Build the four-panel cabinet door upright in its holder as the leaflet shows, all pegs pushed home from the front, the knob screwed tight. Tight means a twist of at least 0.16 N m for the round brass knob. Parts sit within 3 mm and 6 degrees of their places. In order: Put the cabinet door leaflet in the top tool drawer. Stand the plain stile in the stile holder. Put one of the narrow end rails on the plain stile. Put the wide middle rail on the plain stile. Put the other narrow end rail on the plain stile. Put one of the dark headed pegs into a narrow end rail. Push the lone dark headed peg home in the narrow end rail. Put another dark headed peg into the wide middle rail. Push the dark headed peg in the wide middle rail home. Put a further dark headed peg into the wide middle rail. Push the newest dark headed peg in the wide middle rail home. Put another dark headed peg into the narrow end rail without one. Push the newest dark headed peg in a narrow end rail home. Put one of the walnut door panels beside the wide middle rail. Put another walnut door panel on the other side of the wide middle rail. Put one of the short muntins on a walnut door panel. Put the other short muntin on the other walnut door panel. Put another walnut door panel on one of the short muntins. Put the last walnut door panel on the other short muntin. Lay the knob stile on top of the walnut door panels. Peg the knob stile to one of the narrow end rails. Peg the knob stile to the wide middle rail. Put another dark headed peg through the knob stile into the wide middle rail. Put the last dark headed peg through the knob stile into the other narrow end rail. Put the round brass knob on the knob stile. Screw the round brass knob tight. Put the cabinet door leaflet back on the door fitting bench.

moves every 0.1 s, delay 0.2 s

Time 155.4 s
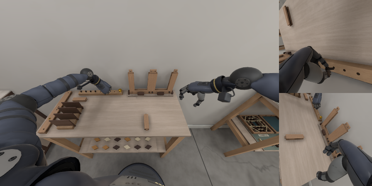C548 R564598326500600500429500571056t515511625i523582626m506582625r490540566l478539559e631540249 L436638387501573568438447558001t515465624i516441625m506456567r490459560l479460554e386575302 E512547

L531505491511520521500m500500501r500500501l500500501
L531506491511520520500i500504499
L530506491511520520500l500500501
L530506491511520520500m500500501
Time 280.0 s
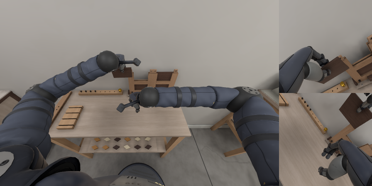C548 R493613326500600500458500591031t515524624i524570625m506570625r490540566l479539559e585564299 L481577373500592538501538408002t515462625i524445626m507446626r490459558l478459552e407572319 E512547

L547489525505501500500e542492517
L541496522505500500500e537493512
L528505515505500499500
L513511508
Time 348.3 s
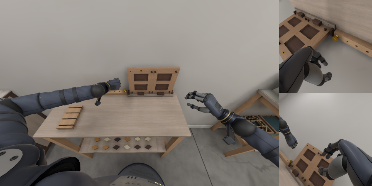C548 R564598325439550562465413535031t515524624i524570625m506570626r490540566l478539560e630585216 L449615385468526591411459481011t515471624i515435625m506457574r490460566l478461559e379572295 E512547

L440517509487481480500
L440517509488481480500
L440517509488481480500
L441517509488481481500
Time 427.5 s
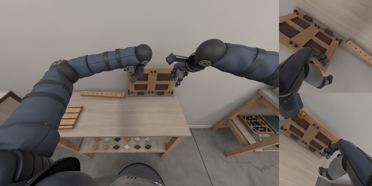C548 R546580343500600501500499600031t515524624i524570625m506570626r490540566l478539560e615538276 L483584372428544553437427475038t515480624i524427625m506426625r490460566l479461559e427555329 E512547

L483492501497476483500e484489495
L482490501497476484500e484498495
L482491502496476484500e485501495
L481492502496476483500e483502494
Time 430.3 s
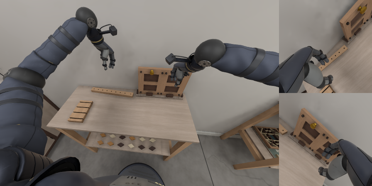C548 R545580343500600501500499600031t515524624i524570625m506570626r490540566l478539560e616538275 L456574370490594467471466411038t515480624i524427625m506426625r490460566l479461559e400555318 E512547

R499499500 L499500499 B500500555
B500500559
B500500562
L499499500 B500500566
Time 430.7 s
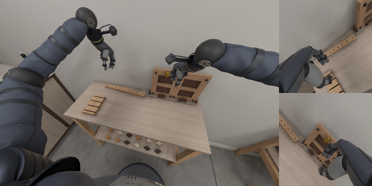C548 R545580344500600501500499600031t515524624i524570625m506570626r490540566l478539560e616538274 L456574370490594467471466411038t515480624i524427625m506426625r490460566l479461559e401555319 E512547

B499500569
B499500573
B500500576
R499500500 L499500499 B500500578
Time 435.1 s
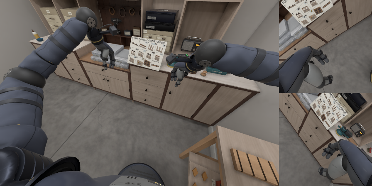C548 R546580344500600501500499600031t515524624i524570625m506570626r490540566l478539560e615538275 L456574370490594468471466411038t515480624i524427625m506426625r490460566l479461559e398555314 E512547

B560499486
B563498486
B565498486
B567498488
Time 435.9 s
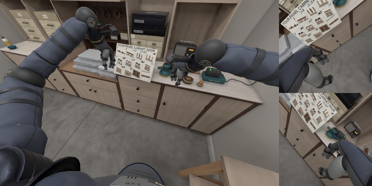C548 R546580344500600501500499600031t515524624i524570625m506570626r490540566l478539560e614538273 L456574370490594467471466411038t515480624i524427625m506426625r490460566l479461559e398555313 E512547

B570499489
B569499488
B567499489
B565499490
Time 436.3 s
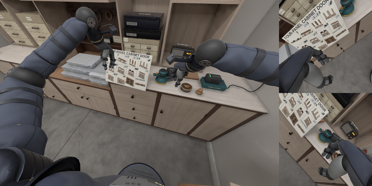C548 R546580343500600501500499600031t515524624i524570625m506570626r490540566l478539560e614538273 L456574370490594467471466411038t515480624i524427625m506426625r490460566l479461559e398555313 E512547

B562499491
B558499491
B554499491
B550499492
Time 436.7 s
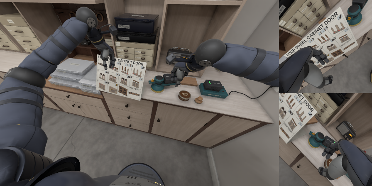C548 R546580343500600500500500600031t515524624i524570625m506570626r490540566l478539560e614538273 L456574370490594467471466411038t515480624i524427625m506426625r490460566l479461559e398555313 E512547

B545499494
B540499495
B534499496
B529499497
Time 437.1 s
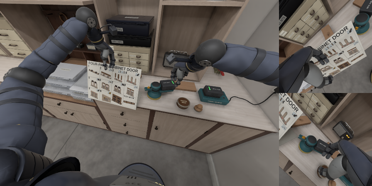C548 R546580343500600500500500600031t515524624i524570625m506570626r490540566l478539560e615538276 L456574370490594467471466411038t515480624i524427625m506426625r490460566l479461559e399555316 E512547

B523499498
B516500499
B510500499
hold
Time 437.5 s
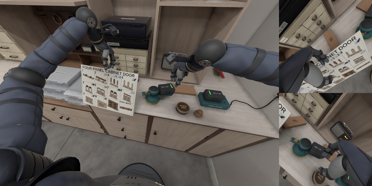C548 R546580343500600500500500600031t515524624i524570625m506570626r490540566l478539560e615538275 L456574370490594467471466411038t515480624i524427625m506426625r490460566l479461559e399555316 E512547

hold
hold
hold
hold
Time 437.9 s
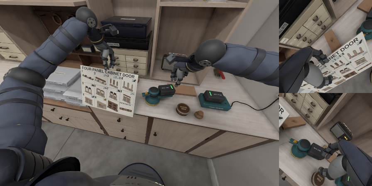C548 R546580343500600501500499600031t515524624i524570625m506570626r490540566l478539560e615538276 L456574370490594467471466411038t515480624i524427625m506426625r490460566l479461559e399555317 E512547

hold
hold
hold
hold
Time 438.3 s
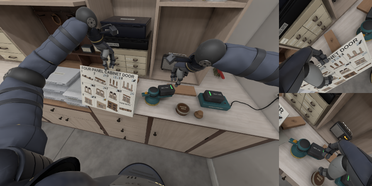C548 R546580343500600501500499600031t515524624i524570625m506570626r490540566l478539560e615538276 L456574370490594467471466411038t515480624i524427625m506426625r490460566l479461559e399555317 E512547

L495504512t500496500i500505500m500504500
L489508525500499500500
L486511531500498500500t500496500m500504500
L485512532m500501500
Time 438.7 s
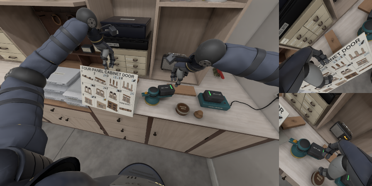C548 R546580344500600501500499600031t515524624i524570625m506570626r490540566l478539560e615538277 L454575376490594467471466411032t515477624i524431625m506429625r490460566l479461559e400555318 E512547

L487516522500499500500t501490498i500505499m500505499r500499498l500500499
L490519510501499501500t500499500i500501500m500501500r500499500l500500501
L493520499t501493499i500504499m500504499r500500498l500500499
L496519492t499504501i500497500m500499500r500500501l500500501
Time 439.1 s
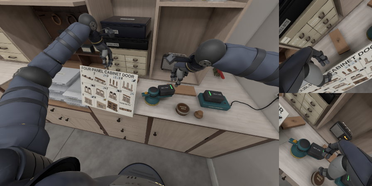C548 R546580343500600501500499600031t515524624i524570625m506570626r490540566l478539560e615538276 L449581385491594466473465410023t515471623i524434625m506433625r490460565l479461559e403556319 E512547

L497517490m500499501
L497515491i500497501
L499509495
Lt500501500
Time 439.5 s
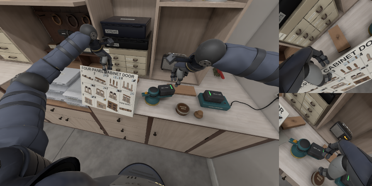C548 R546580343500600501500499600031t515524624i524570625m506570626r490540566l478539560e615538276 L447589382490594468473466410026t515473624i524432625m506432625r490459566l478461560e399560317 E512547

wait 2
Lt500496501i500506500m500506500
hold
Lt500495500i500506500m500506500
Lt500494500i500506500m500506500
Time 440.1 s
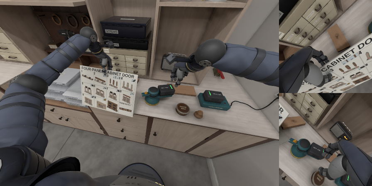C548 R546580343500600501500499600031t515524624i524570625m506570626r490540566l478539560e615538276 L447591381490594467473466410026t515474624i524433626m506433626r490459566l478461560e397561316 E512547

Lt500494500i500506500m500506500
Lt500495500i500506500m500506500
Lt500494500i500506500m500506500
Lt500494500i500506500m500506500
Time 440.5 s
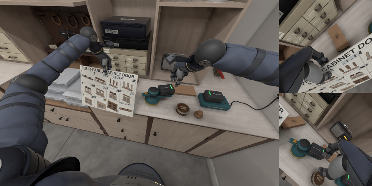C548 R546580343500600501500499600031t515524624i524570625m506570626r490540566l478539560e615538276 L447591381490594467473466410009t515466625i524442626m506443626r490459566l478461560e398561316 E512547

Lt500494499i500505499m500501499
Lt500497499m500502499
Lt501487495i498507497m500507496r500500499l500500499
Lt503476489i496513494m499513493r500500497l501500497
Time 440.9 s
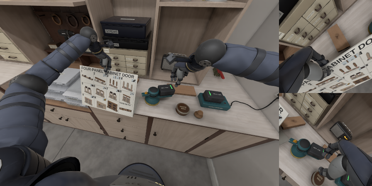C548 R546580343500600501500499600031t515524624i524570625m506570626r490540566l478539560e615538276 L447591382490594467473466410000t515462625i524447626m506446626r490459566l478461560e398561316 E512547

Lt504469484i495516492m498515491
Lt504471486r500500497l501499497
Li498516493r500500497l501500498
Lt504470485l500500498
Lm497513493r500500497l500500498
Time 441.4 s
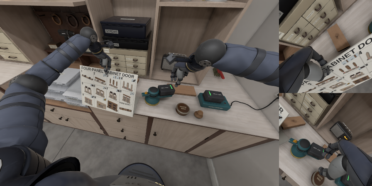C548 R546580343500600501500499600031t515524624i524570625m506570626r490540566l478539560e615538276 L447591381490594467473466410000t515460624i518449625m508448625r490460563l479460557e398561316 E512547

hold
Li502515493r500499497l500499498
hold
Lt505471486i502517492r500499498l500499498
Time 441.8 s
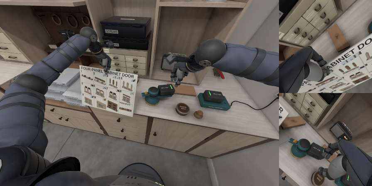C548 R546580343500600501500499600031t515524624i524570625m506570626r490540566l478539560e615538276 L447591381490594467473466410000t513460624i517448625m505448625r490460559l479460554e398561316 E512547

hold
L499497495t504471486i500516493r499499498
L498494487502500499500i496512494l500499499
L497492482504500499500i494511495r500499499
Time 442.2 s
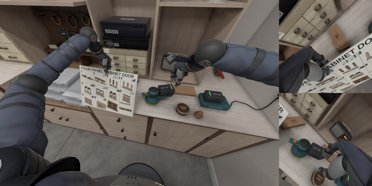C548 R546580343500600501500499600031t515524624i524570625m506570626r490540566l478539560e615538276 L447591381490594467473466410000t515460624i524449625m504448625r490459557l478459552e398561316 E512547

L496492480504500499500
L495492480503500499500i496514494r500499500
L496493481503500499500e484494486
L497493482503500499500e485495486
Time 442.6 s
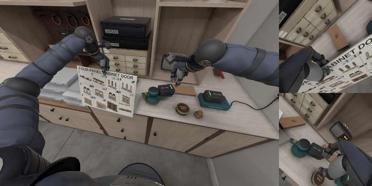C548 R546580343500600501500499600031t515524624i524570625m506570626r490540566l478539560e615538276 L445588375491596472473471408000t515460624i523448626m504448625r490458556l478458551e391561311 E512547

L497493482502500499500
L497491485502500500500
L498487491
L499482496
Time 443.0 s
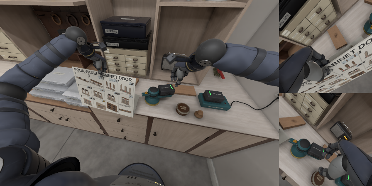C548 R546580343500600501500499600031t515524624i524570625m506570626r490540566l478539560e615538276 L443585366492597477473476407000t515460624i525448626m504448625r490457556l478458551e384560304 E512547

L501479499
L501477500
L500475500
L500475499
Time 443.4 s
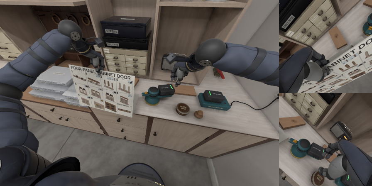C548 R546580343500600501500499600031t515524624i524570625m506570626r490540566l478539560e615538276 L443579365492597478473476407000t515460624i525448626m504448625r490457556l478458551e384558304 E512547

L500475499
L500480500
hold
L501498500
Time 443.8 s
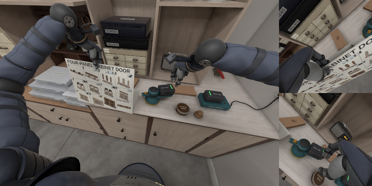C548 R546580343500600501500499600031t515524624i524570625m506570626r490540566l478539560e615538276 L443568365492597477473476407000t515460624i525448626m504448625r490457556l478458551e387554307 E512547

hold
hold
Lt502471486i495515493 B499500500
B495500500
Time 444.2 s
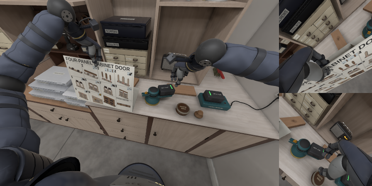C548 R546580343500600501500499600031t515524624i524570625m506570626r490540566l478539560e615538276 L443566365492597477473476407000t515460624i525448626m504448625r490457556l478458551e388554308 E512547

B489500500
B482500500
B476500500
B471500499
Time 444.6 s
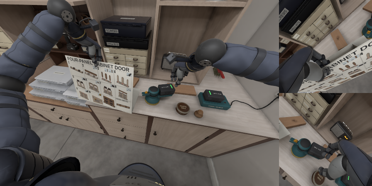C548 R546580343500600500500500600031t515524624i524570625m506570626r490540566l478539560e615538275 L443567365492597477473476407000t515460624i526449625m504448625r490457556l478458551e387553307 E512547

B465500499
B460500500
L500498498 B455500500
B451500500
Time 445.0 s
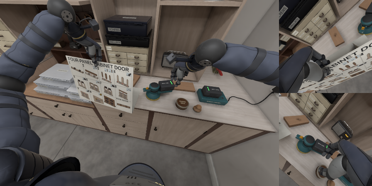C548 R546580343500600500500500600031t515524624i524570625m506570626r490540566l478539560e615538276 L443566365492597477473476407000t515461624i526450625m504448625r490457556l478458551e388554308 E512547

B446500500
B442500500
B439500500
Lt502470485i493515493m501514492 B436500500
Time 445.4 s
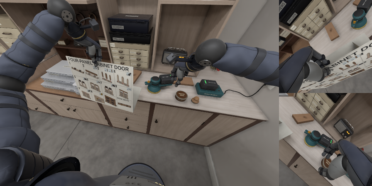C548 R546580343500600500500500600031t515524624i524570625m506570626r490540566l478539560e615538273 L443566365492597477473476407000t515461624i526450625m504448625r490457556l478458551e387554304 E512547

B433500500
B431500500
Lm501515491 B429500500
B428500500
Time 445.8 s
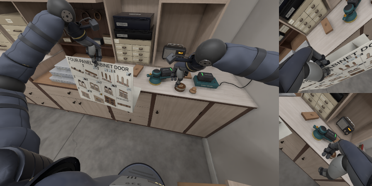C548 R546580343500600500500500600031t515524624i524570625m506570626r490540566l478539560e615538276 L443566365492597477473476407000t514461624i526450625m503448625r490457556l478458551e388554308 E512547

B427500500
Li494515492m498512494 B427500501
B428500501
B429500500
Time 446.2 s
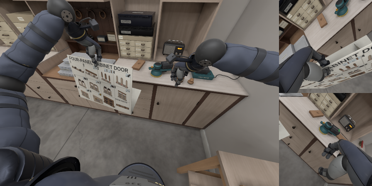C548 R546580343500600501500499600031t515524624i524570625m506570626r490540566l478539560e615538276 L443566365492597477473476407000t514461624i525450625m509448625r490457556l478458551e388554308 E512547

Lt505470485i497514493 B430500500
B431500500
B434500500
Lt507470485i499513494m496513492 B437500500
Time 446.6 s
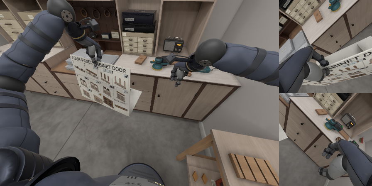C548 R546580343500600501500499600031t515524624i524570625m506570626r490540566l478539560e615538276 L443566365492597477473476407000t512460624i522450625m509448626r490457556l478458551e388554308 E512547

B440500500
B443500500
Lm496515492 B448500500
B452500501
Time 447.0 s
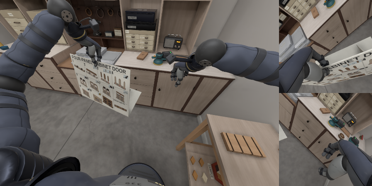C548 R546580343500600501500499600031t515524624i524570625m506570626r490540566l478539560e615538274 L443566365492597477473476407000t513460624i523450625m509447626r490457556l478458551e387554305 E512547

Lt508471486m497517491 B457500501
B462500500
B467500500
Li496515493m498515491 B472500500
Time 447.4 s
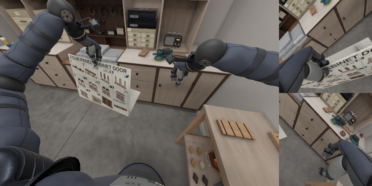C548 R546579344500600501500499600031t515524624i524570625m506570626r490540566l478539560e615538277 L443566365492597478473476407000t512460624i524449625m504447626r490457556l478458551e388554308 E512547

B478500500
B485500500
Lt507470485m496515491 B491500500
hold
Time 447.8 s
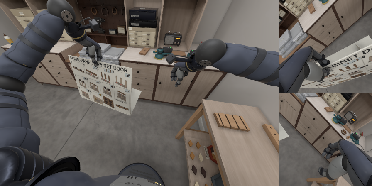C548 R546579344500600501500499600031t515524624i524570625m506570626r490540566l478539560e616538277 L443566365492597478473476407000t514460624i527450625m509447626r490457556l478458551e388554308 E512547

B499500497
Lt509470485m498517490 B500500492
B500500484
B500500478
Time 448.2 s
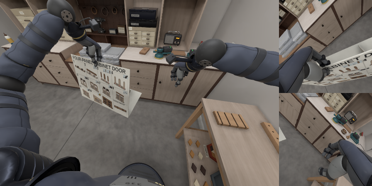C548 R546580343500600501500499600031t515524624i524570625m506570626r490540566l478539560e616538275 L443566365492597477473476407000t514460624i527451625m506447626r490457556l478458551e388554308 E512547

L502498499i492514493 B500500472
R502500499 B500500466
B500500460
L501499500 B500500454
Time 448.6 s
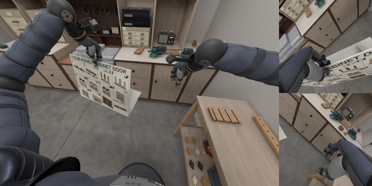C548 R546580343500600501500499600031t515524624i524570625m506570626r490540566l478539560e616538276 L443566365492597477473476407000t514460624i527451625m505447626r490457556l478458551e388554308 E512547

Lt510469484i493515492 B500500449
B500500445
B500500440
R501500499 L501499500i497515493 B500500435
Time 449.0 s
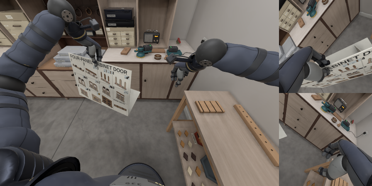C548 R546580343500600501500499600031t515524624i524570625m506570626r490540566l478539560e616538276 L443566365492597477473476407000t514460624i525450625m505447626r490457556l478458551e388554308 E512547

B500500432
B500500429
R501499499 L501498499t509470485i503515494m500514492 B500500425
B500500422
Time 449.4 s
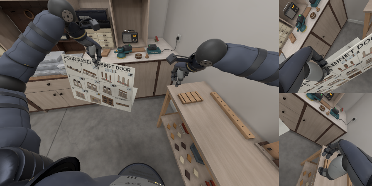C548 R546580343500600501500499600031t515524624i524570625m506570626r490540566l478539560e616538276 L444566365492597477473476407000t515460624i517448625m505449625r490457556l478458551e388554308 E512547

Lt501471485i500518491m500508495 B500500420
Lt494471485i494522489m500501499 B500500418
Lt492471486i492522489m501500500 B500500416
Lt492471486i493521490m501504498 B500500416
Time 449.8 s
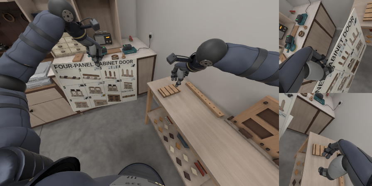C548 R546580343500600501500499600031t515524624i524570625m506570626r490540566l478539560e618538272 L444566365492597477473476407000t526459624i527446626m504456621r490457556l478458551e391553312 E512547

B500500416
Li496520491 B500500416
B500500416
L501499499t493471485m499504498 B500500417
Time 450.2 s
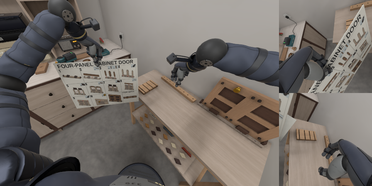C548 R546580343500600501500499600031t515524624i524570625m506570626r490540566l478539560e616538276 L444566365492597477473476407000t522459624i523446626m506453623r490457556l478458551e388553308 E512547

L501499499500500499500 B500500419
B500500422
Lt493471485i495519491m500507496 B500500424
B500500427
